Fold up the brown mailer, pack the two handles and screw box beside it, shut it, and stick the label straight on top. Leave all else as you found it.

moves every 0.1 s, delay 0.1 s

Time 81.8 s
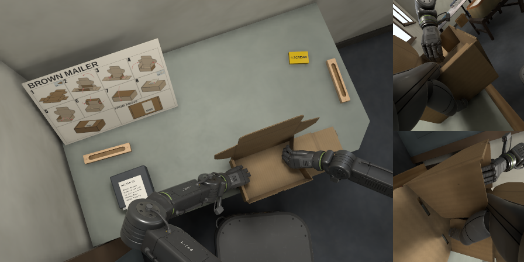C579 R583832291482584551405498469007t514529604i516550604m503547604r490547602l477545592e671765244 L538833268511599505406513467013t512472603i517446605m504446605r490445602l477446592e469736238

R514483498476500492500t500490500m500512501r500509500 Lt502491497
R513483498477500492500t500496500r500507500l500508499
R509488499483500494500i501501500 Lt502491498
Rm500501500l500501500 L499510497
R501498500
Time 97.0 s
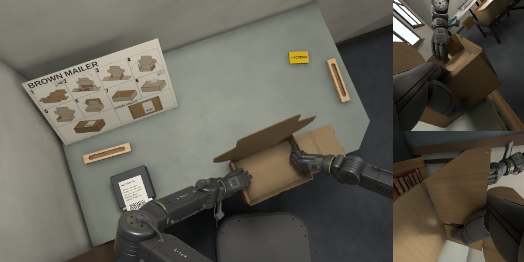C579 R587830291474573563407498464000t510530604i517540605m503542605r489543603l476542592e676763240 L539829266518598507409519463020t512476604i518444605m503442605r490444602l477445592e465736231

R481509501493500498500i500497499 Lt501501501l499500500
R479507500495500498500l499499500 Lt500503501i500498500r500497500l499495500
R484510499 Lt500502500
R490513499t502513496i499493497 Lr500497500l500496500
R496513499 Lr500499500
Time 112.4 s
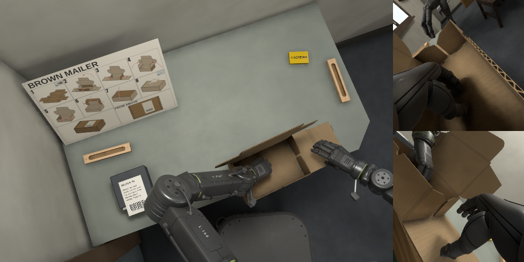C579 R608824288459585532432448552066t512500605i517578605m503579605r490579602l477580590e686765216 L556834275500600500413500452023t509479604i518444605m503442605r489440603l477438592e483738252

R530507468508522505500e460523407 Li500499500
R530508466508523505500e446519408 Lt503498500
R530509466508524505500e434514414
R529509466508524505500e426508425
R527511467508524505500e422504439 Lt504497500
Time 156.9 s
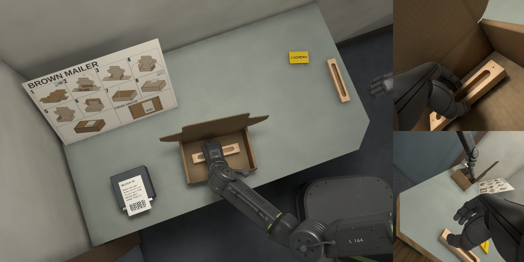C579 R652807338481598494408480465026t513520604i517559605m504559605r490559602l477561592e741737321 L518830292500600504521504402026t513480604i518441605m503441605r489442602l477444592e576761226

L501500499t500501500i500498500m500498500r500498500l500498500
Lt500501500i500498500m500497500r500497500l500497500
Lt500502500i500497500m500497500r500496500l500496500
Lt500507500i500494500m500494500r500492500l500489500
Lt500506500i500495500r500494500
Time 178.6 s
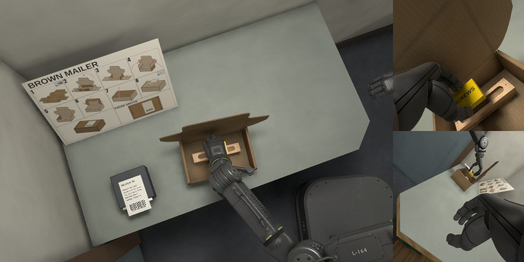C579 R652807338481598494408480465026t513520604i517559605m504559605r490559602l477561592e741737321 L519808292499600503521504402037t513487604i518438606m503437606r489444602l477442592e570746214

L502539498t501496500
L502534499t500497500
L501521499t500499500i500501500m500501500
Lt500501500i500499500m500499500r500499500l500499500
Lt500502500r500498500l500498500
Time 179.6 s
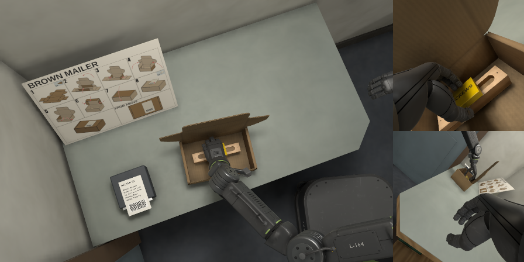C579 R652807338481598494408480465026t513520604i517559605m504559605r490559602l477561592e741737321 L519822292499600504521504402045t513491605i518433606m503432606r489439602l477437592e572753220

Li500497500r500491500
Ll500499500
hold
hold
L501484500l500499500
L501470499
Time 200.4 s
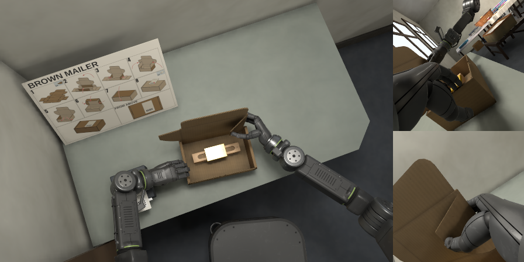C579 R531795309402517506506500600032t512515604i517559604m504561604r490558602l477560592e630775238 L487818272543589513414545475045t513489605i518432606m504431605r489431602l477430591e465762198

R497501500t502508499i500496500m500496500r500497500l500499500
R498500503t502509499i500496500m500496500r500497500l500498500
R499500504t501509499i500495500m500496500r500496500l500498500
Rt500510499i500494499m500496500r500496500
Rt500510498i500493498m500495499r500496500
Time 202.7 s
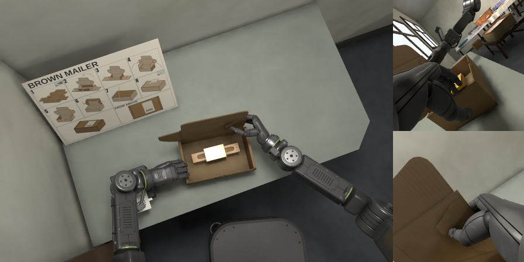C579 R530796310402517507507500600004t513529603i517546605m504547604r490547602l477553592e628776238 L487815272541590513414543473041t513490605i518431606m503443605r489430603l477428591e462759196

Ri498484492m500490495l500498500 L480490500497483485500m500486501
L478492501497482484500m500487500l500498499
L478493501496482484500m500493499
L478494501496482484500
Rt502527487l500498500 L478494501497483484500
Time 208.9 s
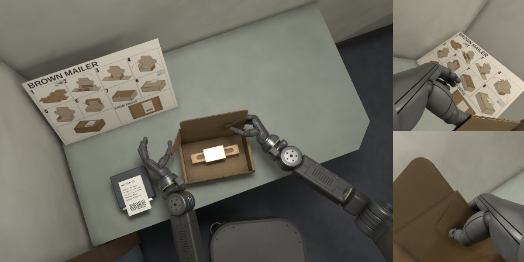C579 R530796310402517507507499600004t512528604i518546604m502545603r490546602l476547592e628776238 L472795296512517598599500488063t513499604i518424606m504424605r489423602l477422590e506785178

L513498493500502500500e494497491
L515499493500505500500t501503500i500497500m500498500r500497500l500498500e491496489
L516499493500511500500e481492486
L513500495500517500500t500507499i500496500m500496500r500496500l500497499
L509500499500522500500
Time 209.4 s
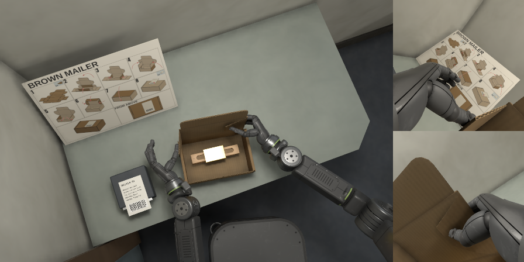C579 R530796310402517507507499600004t512528604i517546604m502545603r490546602l476547592e628776238 L477795293518517597598500482064t513498605i518421606m504422605r489421603l477421590e504784174

L506500504500524500500t500508499
L505500508500525500500t500508498
L506499509500525501500t500507498
L508499509500525500500t500506498
L509499509500524500500
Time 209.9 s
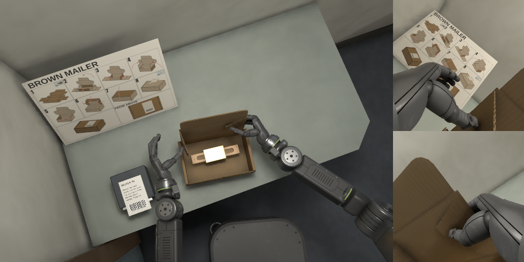C579 R530796310402517507507499600004t512528604i518546604m502545603r490546602l476547592e628776238 L481795295549517585587500450071t513503604i518419606m504419605r489419603l477418589e487777173

L510499509500524500500
L510499509500524501500
L511499508500525501500t500502500
L512499508500524501500t500501500e479487526
L513499507499523500500t500499500e482488528
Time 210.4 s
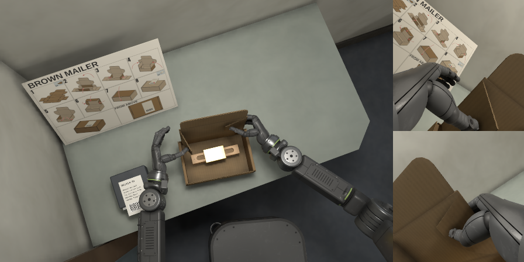C579 R530796310402517507507499600004t512528604i518546604m502545603r490546602l476547592e628776238 L486795299575517563564500423074t513506604i518419606m504419605r489419603l477418589e476772180

L514499508499522500500t500496501i500502500m500502500r500502500l500502501e486490528
Rt500526488m502487491l501497499 L515499507500519500500t500492501e491493526
L515499505500515501500t501486501i500505500m500504500r500504500l500503501e495495521
L513499503500510501500t501476500i500510501m500506500
L511499502500506500500t501476499i500512501m500508500r500505500l500504501
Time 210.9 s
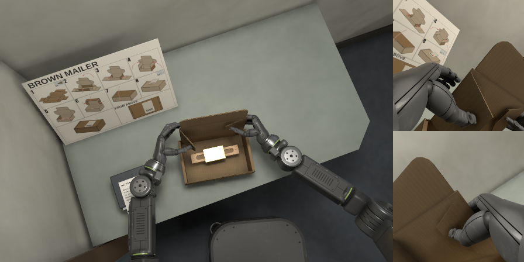C579 R530796310402517507507500600004t512529604i518546604m503545603r490545602l476547592e628776238 L492795301590517540541500409060t513495605i518424606m504423605r489422602l477421590e470768191

L509499501500503500500t502476496i500514499m500510499
L508500501t500509500i500494499m500502500r500501500l500504501
Rm501488492r500498499l501497499 L507500500t500514500i500498499m500501500r500505500l500504501
L507500500t499516501i500500499m500501501r500506500l500506501
L506499500500499500500t500509500r500505500l500503500
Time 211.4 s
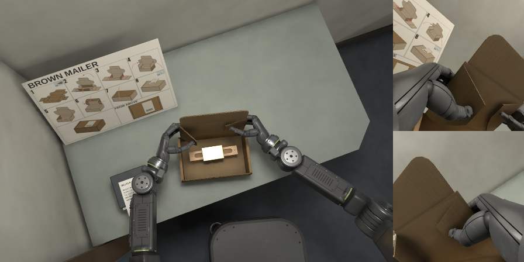C579 R530796310402517507508500600004t513529604i517546604m503545603r489545601l476545591e628776238 L495795301592517536537500407046t513488604i518429605m504430605r489428603l477427592e471768193

L506499501500498500500t500500501i500502500m500502500l500502500
L506499502500497500500t501494500i500502500r500506500l500505500
L507500502500497500500t501480498i500509500m500504499
L507500502500497500500t502479497i500510499m500504499l500501500
L507500502500497500500t501481496i500511498m500506499l501502500
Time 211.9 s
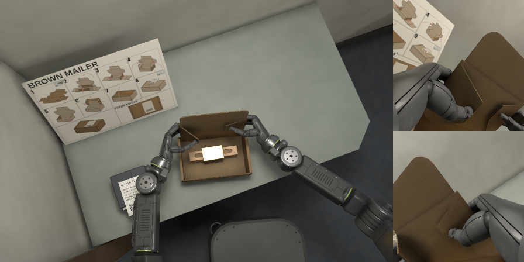C579 R530796310402517507507500600004t513528604i517545604m503545603r489545601l476545591e628776238 L497795302590517539540500408031t513479604i518436605m504435605r489436603l477433592e472769193

Rl503497499 L507500503500497500500t501487497i500513498m500508499r500506500l501504500
L507500503500497500500t500491497i499515497m500507499r500507500l500501500
L507501501500497501500t500492498i499514497m500506499r500507500l500501500
L507501498500497501500t500491497i500512497m500505499r500505500l500501500
L507502496500497500500t501490497i500511497m500505499r500504500
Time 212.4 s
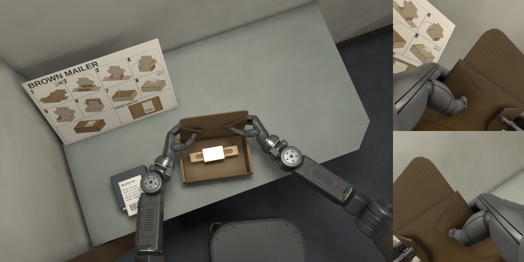C579 R530796310402517507507500600004t513528604i517545604m503545603r489545601l477545592e628776238 L499795304589517543543500410010t513468601i517446603m504444603r489444603l477435592e473770193

L507502496500497500500t501490497i500511497m500505500r500503500
L506501498t500490497i500512497m500504500r500503500l500501500
L505501500t500489496i499514496m500505499r500503500
L503501502t501486494i499515494m500506498r500503499l500501500
R499501500 L503501503t501484493i499516494m500506498r500503499l500501500
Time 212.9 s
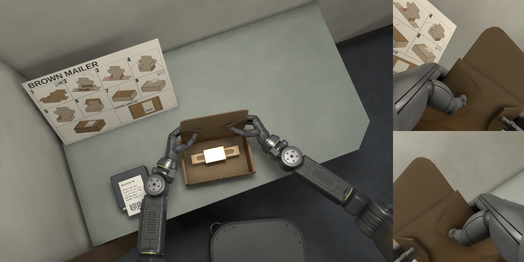C579 R530796310402517507507499600004t513528604i517546604m503545603r489545601l477546592e628776238 L499796303587517545546500411004t513466601i517449604m504449603r489449603l477437592e473771191

L503501503t501483493i500516494m500507498l500502500
Lt501481492i500517494r501504498
Lt501480490i499517493r501504498l500502500
L504500500
hold
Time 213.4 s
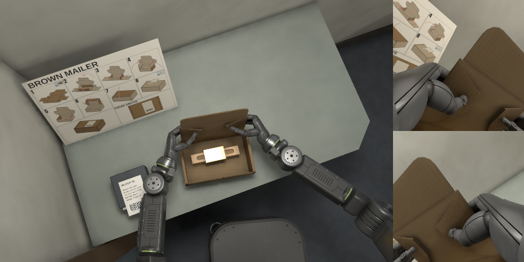C579 R530796310402517507507499600004t513529603i517546605m503545603r489545601l477546592e628776238 L499796304588517545546500411004t514467602i517450604m503451604r490451602l477439592e473771192

Lt501479490m501506497r500502499l500502500
R500501498t499514495i500493497m501493496r500499500l501498499
R500501497499499500500t499500500i500499500m500499500r500499500l500500501
R501501497t500499500i500501500m500501500r500501500l500501500 Lm500507496l500502500
R502501497500498500500t500498500i500501500m500501500r500502500l500501500
R505501497500498500500t500498499i500502499m500502499r500502500l499502500
R509500498t500497500i500502500r500503500l500502500 Ll500502500
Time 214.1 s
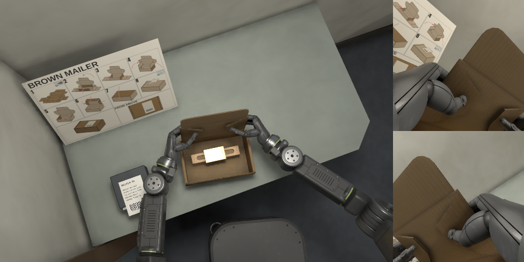C579 R530796310402517506506500600008t513527604i518548605m503547604r489547602l477547592e629776238 L499796304588517545546500411004t513467602i515451604m504451603r490450601l477442592e473770192

R513500498t499492500i500510500m500510500r500510500l500513499
R516500499t499486501i499517500m500515501r499517500l501519499
R518500500t499483500i499518499m501518501r500517500 Lt500480490l501502500
R517499500t500485500i500510500m501511501r501510500l501510499
R521499501t500490499i500502500r501504500l500504500
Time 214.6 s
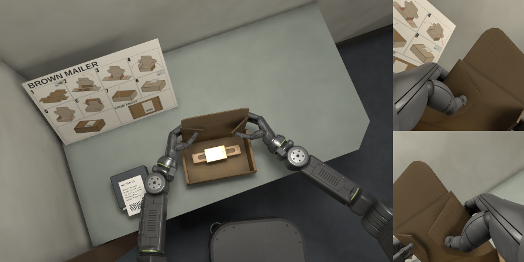C579 R535797309402517505505500600040t512512604i517565605m503563605r488564602l477566592e633776237 L500796304588517545546500411004t513467602i515451604m503451603r490450601l477445592e474771192

R528499502m500500501 Lt500480491i501517492m501508495l500502500
R536499503t500504500
R541499503t500507501
R534487503t500507501 Li503517492l500502500
R521466502
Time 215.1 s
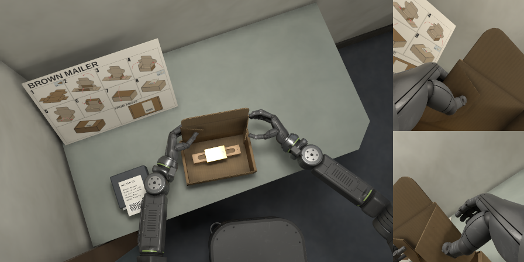C579 R548797310402518505505500600047t512508604i517567605m503567606r489568602l477570592e644775235 L500795304588517545546500411004t512467602i514451604m504451603r490450601l477447592e474771192

R509446501e541452542
R504437499t500501500e537443546 Li500516493l500502499
R503446498t500501500e526451536
R502466498
hold
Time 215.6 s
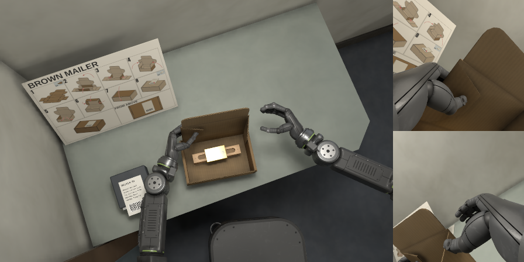C579 R552778311402517505505500600044t512510604i517567605m503567606r489568602l477570592e657759249 L500796304588517545546500411004t513467602i516451604m505451603r490450601l477449591e474771192

Lt499481491i501517492m499509495r500502500
hold
hold
hold
Li503518492r500503499
R501489499
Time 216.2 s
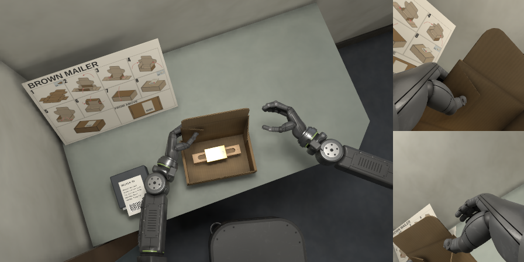C579 R552774311402517505505500600044t513511605i517567605m503567606r489568602l477570592e658755251 L500795304588517545546500411004t512467602i514451604m502451603r489451602l477449591e474771192

R500470499
R500452499e511455524
R500443499e511440529
R501440499e509430529
R501439499e506426525
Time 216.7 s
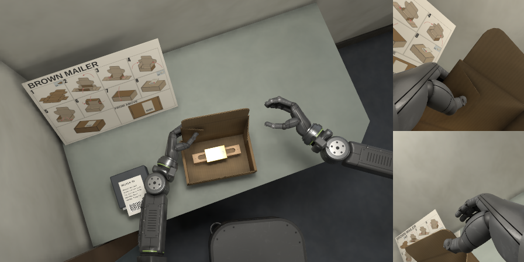C579 R552760311402517505505500600044t513511605i517567605m503567606r489568602l477570592e661744257 L500795304588517545546500411004t512467602i515451604m502451603r489451602l477449591e474771192

R502449500e503438517
R501468499e501461509 Li502517492m502509494l500501500
Re500480504
R501496499
hold
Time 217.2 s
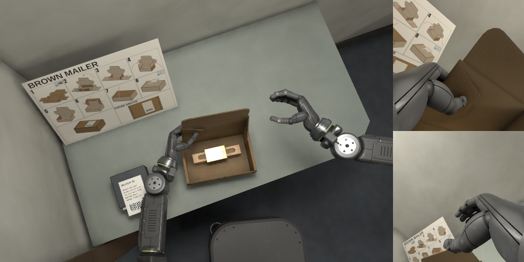C579 R552744311402517505505500600044t513511605i517567605m503567606r489568602l477570592e663721264 L500795304588517545546500411004t512468602i514451604m504451603r489451602l476449591e474771192

hold
hold
R499499499501499500500
R496497498502498501500
R492495496504496501500
R487493494506493502500e493504503 Lm500510494l500502500
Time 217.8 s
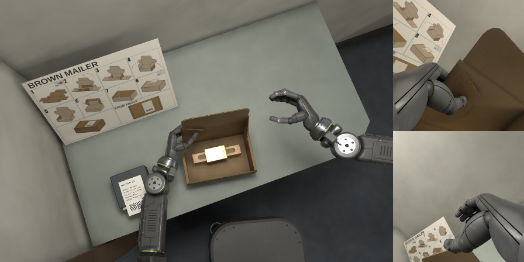C579 R551744311402517504504499600044t513511605i517567605m503567606r489568602l477570592e662721264 L500795304588517545546500411004t512468602i514451604m504451603r489451602l476449591e474771192

R482491491509490501500e489503505
R477490488512487501500e486505506
R473491485514485500500e483506507
R469494481515483499500e480506508
R467499479516481497500e478508508
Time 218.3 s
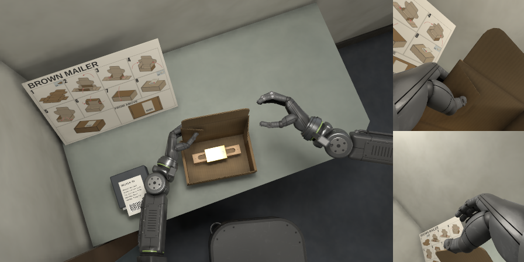C579 R542740306402516490488484598044t513511605i517567605m503567606r489568602l477570592e658723266 L500795304588517545546500411004t512468602i514452604m505451603r489451602l476449592e474771192

R465504477517480494500e475509508
R465511477519480490500e474511507
R465518479520482486500e471511507
R466524483520485483500e470511506
R468530489521488480500e468511506
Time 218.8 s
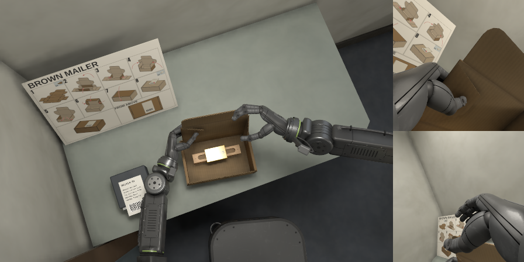C579 R528745296410533470459464584044t513511605i517567605m503567606r489568602l477570592e648726269 L500795304588517545546500411004t512468602i514452604m505451603r489451602l476449592e474771192

R470533498521492478500e467511504
R473535507522497477500e465511503
R475534518523503477500e463511502
R478529527525509478500e464511500
R480522534526513481500e464511499 Ll501503499
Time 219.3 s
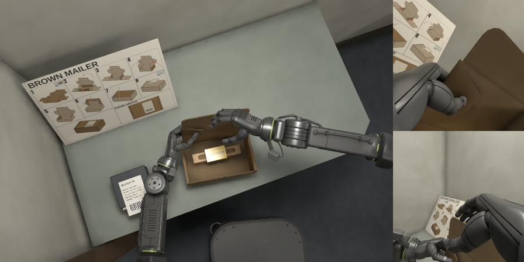C579 R516760298428566478440457568044t513511605i517567605m503567606r489568602l477570592e634731271 L500795304588517545546500411004t512468602i514452604m505451603r489451602l476449592e474771192

R482514538526517485500e465511497
R482507537526518489500e465513495
R481500532526518493500e465513493
R481494526526516497500e466513492
R481489520525515500500e468513490
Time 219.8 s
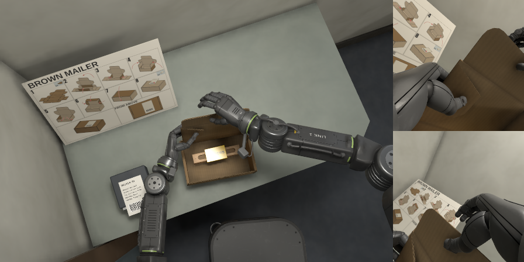C579 R508765314442579520446444563044t513510605i517567605m503567606r489568602l477570592e620735270 L500796304588517545546500411004t512468602i514452604m505451603r489451602l476450591e474771192

R482484516524513502500e470512490
R484482511522511504500e472511490 Lm499508495r501503499l500500501
R486480507520510505500t500502500e475510490
R488480503518508505500t500503500e477508491 Lt499477490i503518492m500509496
R490481501516506505500e481507491 Lm501507497l500502500
